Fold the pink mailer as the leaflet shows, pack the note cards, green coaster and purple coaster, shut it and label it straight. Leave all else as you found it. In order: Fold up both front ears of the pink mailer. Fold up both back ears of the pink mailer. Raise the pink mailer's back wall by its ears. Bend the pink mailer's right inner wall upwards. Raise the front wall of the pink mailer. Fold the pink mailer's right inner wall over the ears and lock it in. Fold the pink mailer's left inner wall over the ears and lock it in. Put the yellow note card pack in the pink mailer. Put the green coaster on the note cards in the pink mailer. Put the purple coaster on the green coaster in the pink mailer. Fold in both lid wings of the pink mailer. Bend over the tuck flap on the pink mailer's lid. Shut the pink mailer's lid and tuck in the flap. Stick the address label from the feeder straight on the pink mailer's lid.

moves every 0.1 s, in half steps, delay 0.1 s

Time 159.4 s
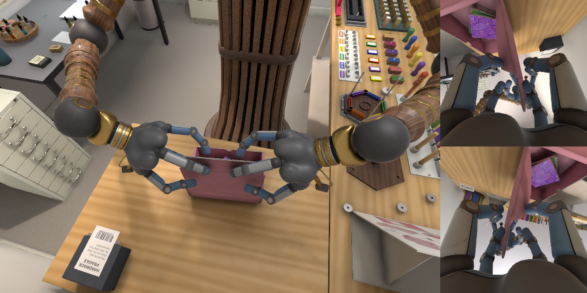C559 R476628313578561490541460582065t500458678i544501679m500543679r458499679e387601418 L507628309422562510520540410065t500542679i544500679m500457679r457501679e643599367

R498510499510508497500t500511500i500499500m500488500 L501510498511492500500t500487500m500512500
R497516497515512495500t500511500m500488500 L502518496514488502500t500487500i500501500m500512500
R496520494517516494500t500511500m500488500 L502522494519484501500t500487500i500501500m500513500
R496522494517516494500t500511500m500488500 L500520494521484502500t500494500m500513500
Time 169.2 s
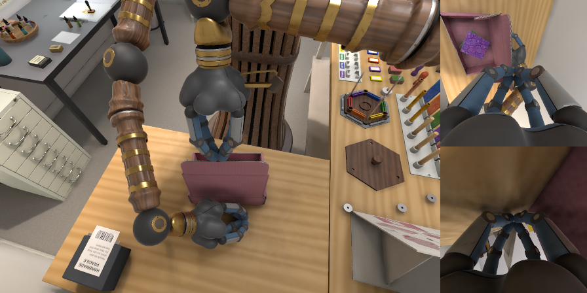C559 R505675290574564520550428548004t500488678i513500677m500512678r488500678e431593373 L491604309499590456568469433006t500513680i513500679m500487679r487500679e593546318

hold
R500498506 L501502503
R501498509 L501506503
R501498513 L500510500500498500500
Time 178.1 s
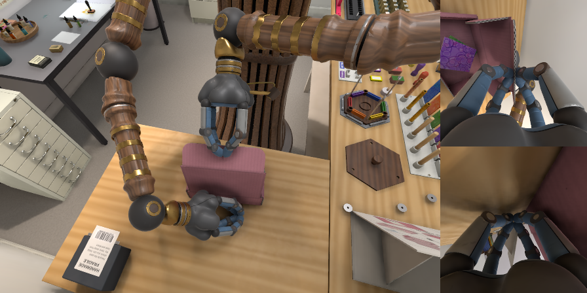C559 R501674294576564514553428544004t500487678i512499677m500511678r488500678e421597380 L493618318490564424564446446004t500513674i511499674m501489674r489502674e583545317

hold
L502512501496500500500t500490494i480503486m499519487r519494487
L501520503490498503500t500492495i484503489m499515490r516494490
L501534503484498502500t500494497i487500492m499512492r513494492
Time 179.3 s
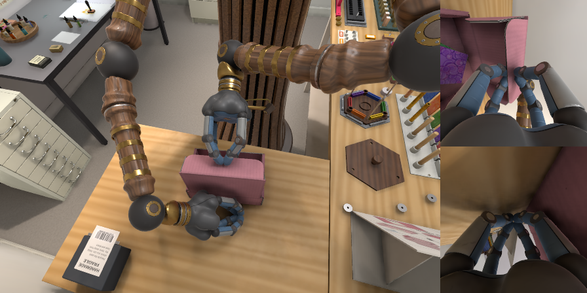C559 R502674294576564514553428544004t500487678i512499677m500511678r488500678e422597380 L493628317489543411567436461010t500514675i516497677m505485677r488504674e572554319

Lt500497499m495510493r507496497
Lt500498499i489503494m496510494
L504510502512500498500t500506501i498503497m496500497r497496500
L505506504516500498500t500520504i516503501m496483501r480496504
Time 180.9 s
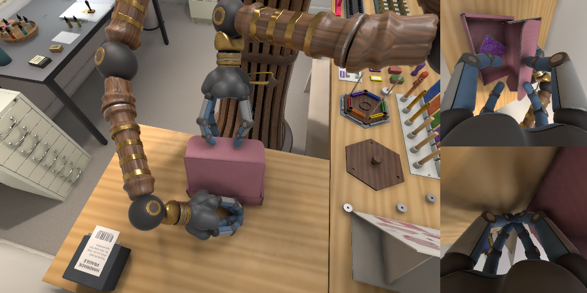C559 R501674294576564513554428544004t500488678i512499677m500511678r488500678e421597381 L495631335494581442564458435072t500546679i546500679m500454679r454501678e581550318

L500594463
L499596450507500499500r500499501e530548512
L497608434t500497500i493500498m500507498r503499501e538550513
R500500500500500500500i500507499 L499500497500500500500t500488497i484497495m500519493r506498501
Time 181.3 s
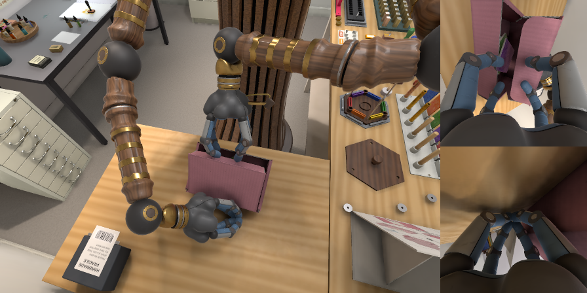C559 R501675293577562516550427546003t500485679i512495677m499508677r488498678e425596378 L495641331494580440564457437071t500546678i542502677m500455678r465502673e582556320

Rt500504498 L499502497t500479493i473498489m500530487r517498495
Lt500480492i474499488m500526488r521498492
Lt500489495i485500493m500514493r514499494
Lt500497499i496500499m500503499r506500498
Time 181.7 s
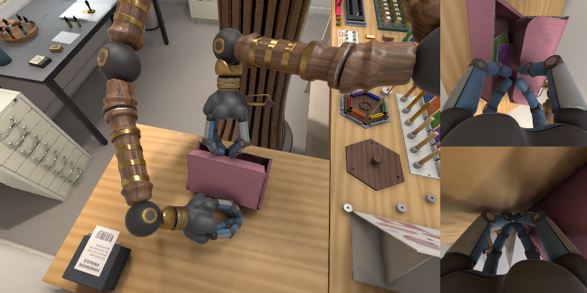C559 R500675292577563515550427547004t500487679i512499677m500510678r488499678e424596378 L495642331494580440564457437016t500520667i515500666m500485666r484500666e582556319

Lt500523511i527500513m500473513r474500512
Lt500530514i531500513m500470513r470500513
Lt500535513i525500509m500475509r469500511
Lt500529508r473498508
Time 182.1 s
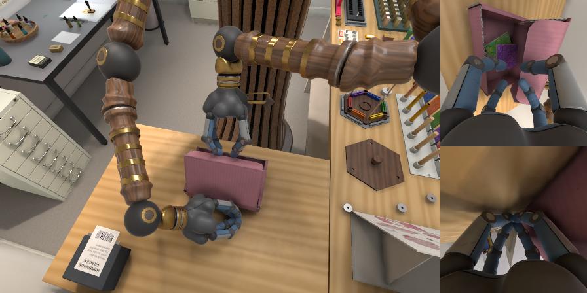C559 R500675292576563515550427547005t500486679i511497677m500510678r488499678e425596378 L495641332494580440564457437065t500543678i541500678m500459678r468503674e582556319

Lt500520505r475496507
Lt500510502i502500500r477494507
Lt500503501r479494506
Lt500498500r481493506
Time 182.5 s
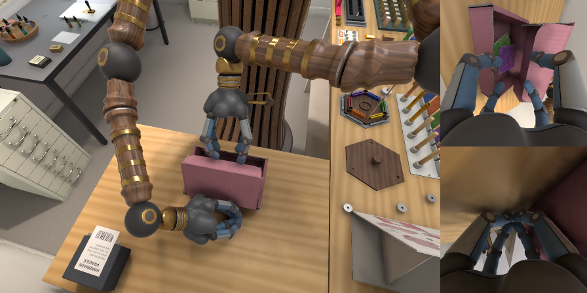C559 R500675292577562516549427548005t500486679i512497677m501510678r488499678e425596378 L495641332494579440565457437086t500560682i546500679m500455679r456504677e582556319

Lt500494499r481492506
Lt500492498r482491506
L500506496505500498500t500491498r482490506
L501504498506502496500t500492498
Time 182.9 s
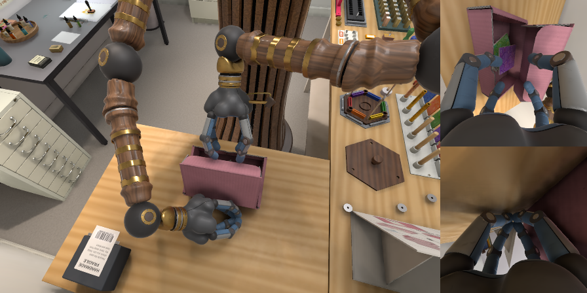C559 R500675292577562516549427548005t500486679i512497677m501510678r488499678e425596378 L495640332493580440565458436078t500552680i546500679m500455679r453503678e583556319

L502502501510506496500r483490505
L504498506513508495500t500497499r485492504
L504496510516508493500r487492503
L505494513517510494500r491494502
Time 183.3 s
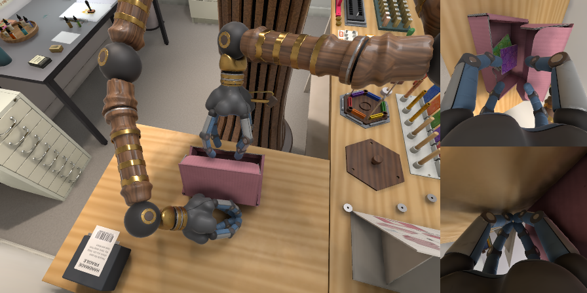C559 R500675292577562516549427547004t500487679i512498677m501511678r488499678e425596378 L496639334491584446560462430072t500546679i546500679m500455679r445496682e587554319

L505490513517510496500r495497501
L505488513514508497500r499498500
L506488511512506496500r503499499
Ri499502499 L504488510510504497500r508504498
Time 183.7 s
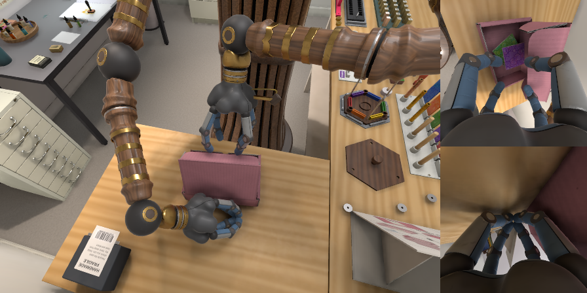C559 R500675292576563515551427546004t500487679i513499677m501511678r488499678e424597379 L497637338490589456555468423071t500545678i546500679m500455679r442492682e592551319

L504488512510502497500r510507498
L504488512510500497500r509507498
L503488510510500497500t500502501
L503490510510500497500
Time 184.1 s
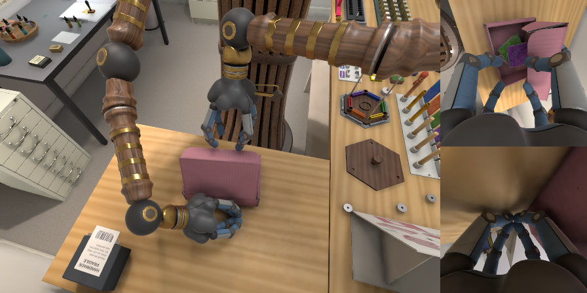C559 R500675292576563515551427546004t500487678i513500677m500511678r488499678e424597379 L498635340491592462554472420071t500545678i546500679m500455679r453500680e593549319

L503488508509500499500
L502484505509500499500
L500480500510500497500
L498476495510500496500
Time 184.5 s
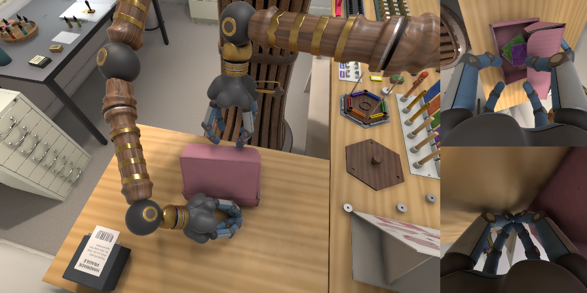C559 R500675292576563515551427546004t500487678i513500677m500511678r488499678e424597379 L498632341492595468554477419072t500546679i546500679m500455679r454500679e595548319

L499474493512500496500t500502500
L498472495512500498500e513480499
L498468495512500498500e512476498
L499466493510500497500t500499500
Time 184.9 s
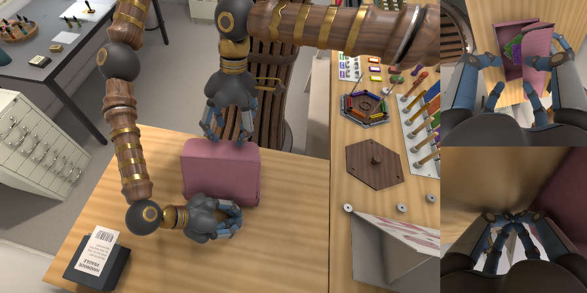C559 R500675292576563515551427546004t500487678i513500677m500511678r488499678e424596379 L498626340495597477553483417073t500547679i546500679m500455679r454500679e597543318

L500470496507500499500
L500480500504500500500
L500490500
L500496500
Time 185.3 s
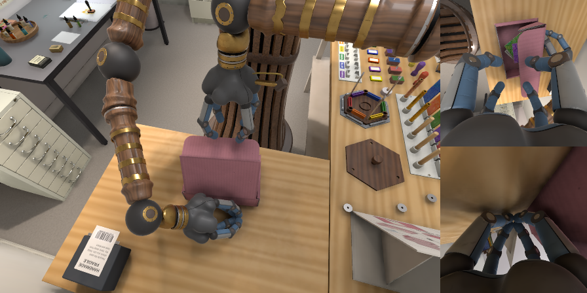C559 R500675292576563515551427546004t500487678i513500677m500511678r488499678e424596379 L498621339495598480553486416072t500546679i546500679m500455679r454500679e598541318

L499498502
hold
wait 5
L495498491504498500500
R498498504 L486498475510494497500
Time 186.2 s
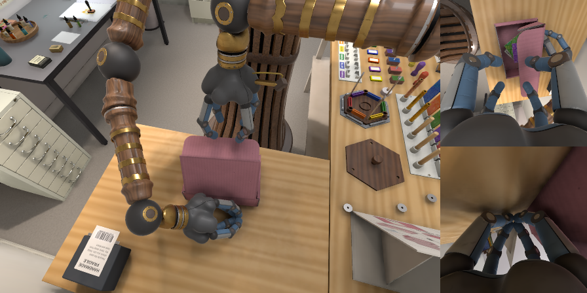C559 R500675292576563515551427546004t500487678i513500677m500511678r488499678e424596379 L497621338495598481553486416072t500546679i546500679m500455679r454500679e598541318

R498498506502502501500 L474496453517490496500
R496498505501502503500 L463496437523488496500
R496498505 L465502438525488497500
R496496505499502502500 L473510450521490496500e475516498
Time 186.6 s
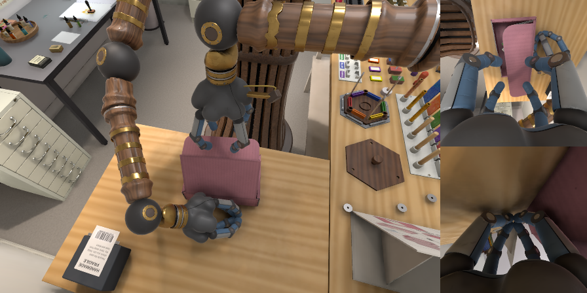C559 R500675293576564514552428545004t500487678i513500677m500511678r488499678e423597379 L491621327499600495559496419072t500546679i546500679m500455679r454500679e594543318

R497496507501504503500 L485520474516494498500e478516500
R497496507 L494532498512498498500
L501542518507500499500
L504546528504500500500
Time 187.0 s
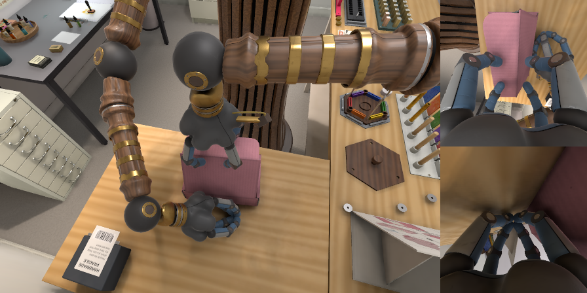C559 R499675293575564513554428544004t500487678i513500677m500511678r488499678e421597381 L488627323502600507562505422072t500546679i546500679m500454679r454500679e591548318

L505546535497500501500
L505548535488500502500
L505548530478500502500m498501500e495514502
L504548528471500503500e491508501
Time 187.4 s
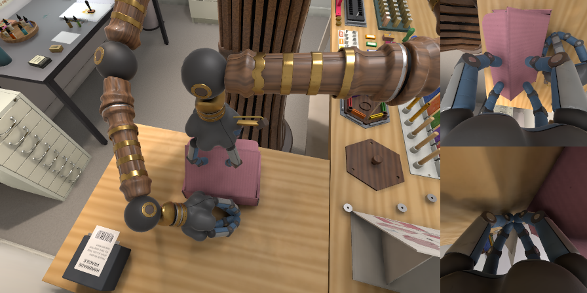C559 R499675293575564514553428544004t500487678i513499677m500511678r488499678e421597381 L489637330501600503562502421074t500546679i546499679m502453679r454500679e591553319

L502546520466500504500m497502500e487512501
L501542513468498504500i499502500e482514501
L500532504475498503500i498503500m496503500
L501520498484500502500m496504499
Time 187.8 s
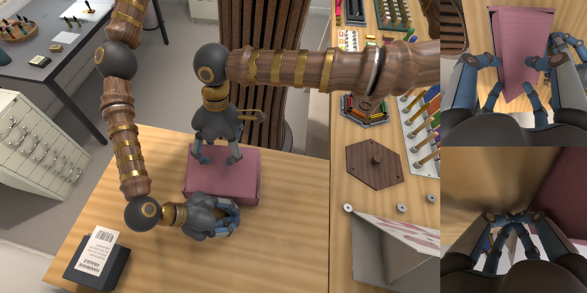C559 R499675293575564514553428544004t500487678i512499677m500511678r488499678e421597380 L489646334498598482562487423075t500546679i547498679m502452679r454500679e588555320

L502510496491500501500i497504500m495504499
Lm495505499
Li496505500m494505499
hold
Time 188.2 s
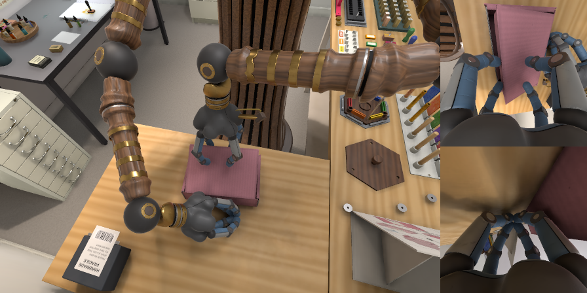C559 R499675293575564514553428545004t500487678i512499677m500511678r488499678e422597380 L489648334498597477562484423074t500546679i547498679m502452679r454500679e587556320

Lm494506499
L500506494i496505499
L500510496502500501500
L501518498507500499500i497505499
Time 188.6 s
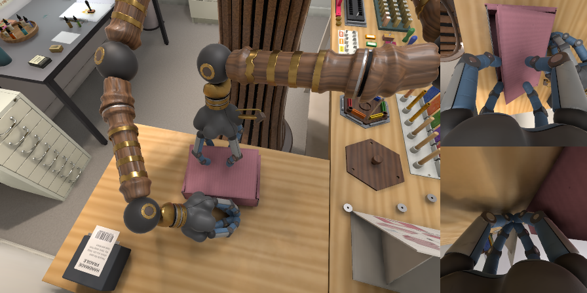C559 R499675293575564514553428545004t500487678i512499677m500511678r488499678e422597380 L489649335498598479562485423073t500546679i546500679m500454679r454500679e588557320

L501524503512500498500m495505499
Rt500503499 L501528509511500500500
R500498504 L502528512509500499500
R499498502 L504526512512500498500
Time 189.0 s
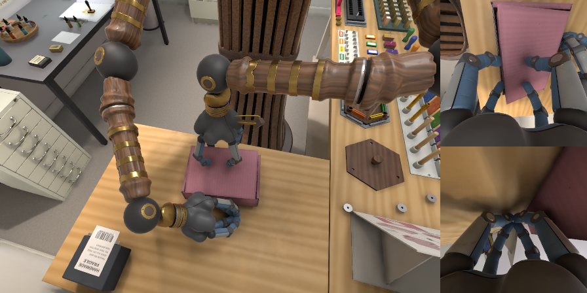C559 R499675293575564514553428545004t500487679i512499677m500511678r488499678e422597380 L489654337498599487562491422072t500546679i546501679m500455679r453501679e588561321

R499498497i499502500 L504528512516500498500
R499498493 L503526510519500497500m497504498r502498500
R497498490 L502522505516500498500i498500500r503497500
R496498494500502500500 L501514503510500497500i501497500m503498500r503497499
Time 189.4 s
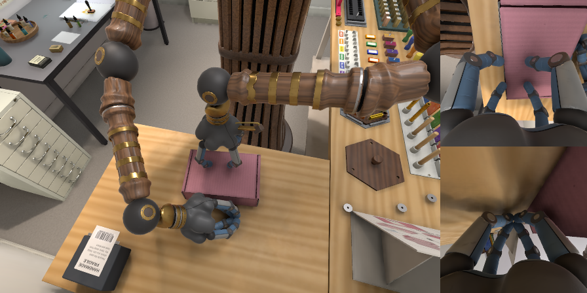C559 R498675291575564514554428544004t500488679i513500678m500511678r488500678e423596379 L490660339499600498562499421068t500546679i544504678m496459677r453501679e590565322

R499498497t500499500i503501501m500501500r499500500 L501508503505500498500i502496501m504496502
Rt500502499i499501499m500497499r503500499 Li503496501m503496501
Rm500496498 Li503495501m503496501r501499500
Rt500509495i489501494m500487493r512500493 Li504496502m504495502r500500501
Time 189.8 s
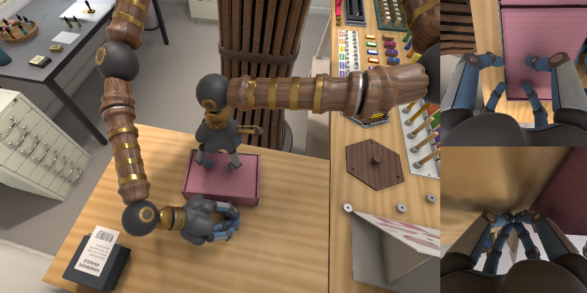C559 R498675290576564513554428544004t500488678i514500678m500511678r488500678e423596378 L490660339501600500562500421069t500546679i544502678m498457678r455499678e589565322

Rt500510494i487501492m500486491r514500491 Li504496502r500501501
Rt500503498i497501498m500496497r504500497 Li504496502m504495502
Rt500501500i500501500m500498499r501501499 Li504495501r499501500
R497496503t500501500m500498499 Lm503495502
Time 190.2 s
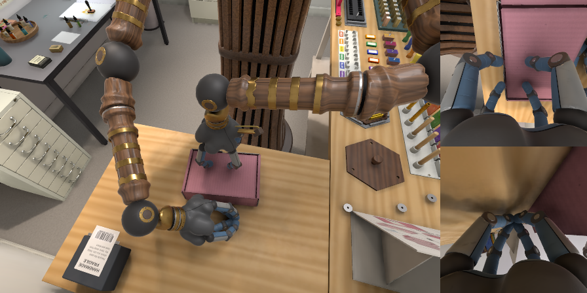C559 R498675290576564513554428544002t500489678i513500677m500511678r488500677e423596378 L490660339501600501561500421072t500546679i545501678m501454679r455499679e589565322

R486486503t500501499 L500504504m501498501
R472472504 L500498504i500501500m499501499r499502500e499492497
R451452504 L502488505t500499500i498503500m498502499r498502501e503490497
R433438505 L501476503500498500500r499501501e503490497
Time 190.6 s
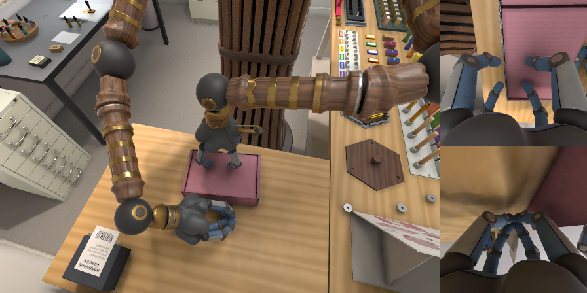C559 R492669291575564513554428544003t500488678i514500677m500511678r488500678e418595380 L490659340500600500561500421073t500546679i547499679m501453679r454501679e589564322

R426432507 L501464503m499501500r500499500e502486496
R432436507i498501499 L501460503e502482494
R450450506500498500500 L501468503e502482494
R471470503 L502478501e499490497
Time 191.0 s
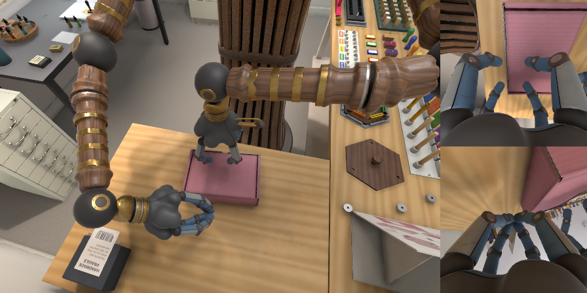C559 R478656291575565513554428544003t500488678i514500677m500511678r488500678e407590384 L490652340500600500562500422072t500546679i546500679m500454679r454500679e590560321

R488486504
hold
hold
R502498501
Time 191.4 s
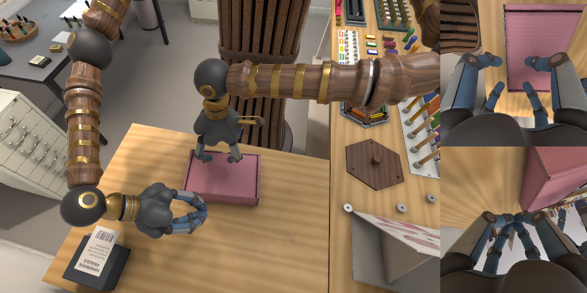C559 R476655292575564513554428544003t500488678i514500677m500511678r488500678e406589384 L490651339501600500562500422072t500546679i546500679m500454679r454500679e590560321

hold
R498498504 Lt500499500i498500500m500502500r501500500
R492494510495498502500t500498500i502501500m500501499r498500500 L504498500501500503500i499500500m500501500
R482488517489496506500t500491501i508501501m500509501r492500501 L508498497
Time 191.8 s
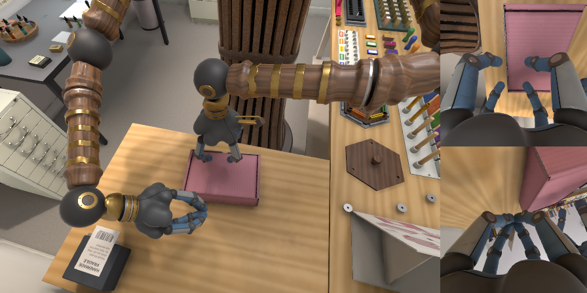C559 R475654292575565513554429546004t500488678i514500677m500512678r487500678e405589385 L490651339500600501562500422070t500545679i545500679m500455679r455500679e591560321

R470480527479494513500t500488501i511501501m500513501r488500501e453494535 L516496493500500504500
R454474538471492518500t500490501e435492553 L522496488501500509500
R439466549463486522500e424490570 L529496482500500511500
R429460558458482528500i502499500e421486582 L534498479502500512500
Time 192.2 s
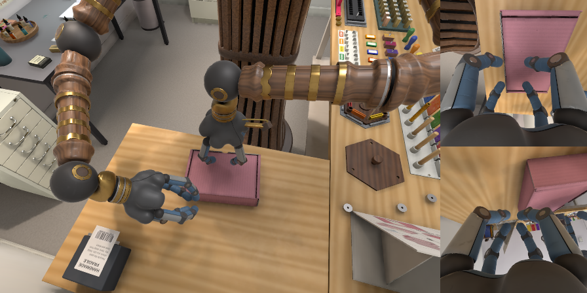C559 R465650299565576502558448562029t500475679i524501678m500524679r476500678e390588398 L494651336494600501562504422070t500545679i545500679m500455679r455500679e600560322

R421458561457480532500i501499500e421480587 L537496478501500513500
R421458561456478534500e428474587 L538496476501500513500
R423460557457476537500 L538496475501500513500
R424462549458474539500 L537496474503500514500
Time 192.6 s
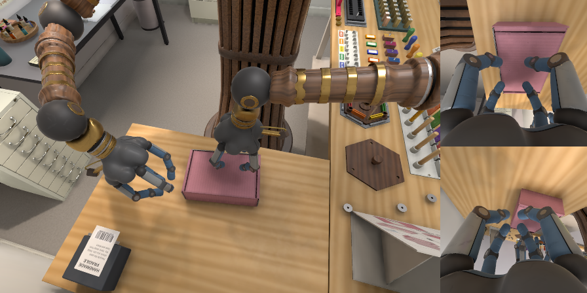C559 R447641311544588482555489583030t500475679i525500678m500524679r475500679e374584419 L502650331485599502561511422070t500545679i545500679m500455679r455500679e615561326

R427472531461468542500 L538498476503500514500
R432484507462464545500 L538498476501500513500
R439496480463460550500 L538496475501500513500
R441506459463456554500 L537496474501500513500
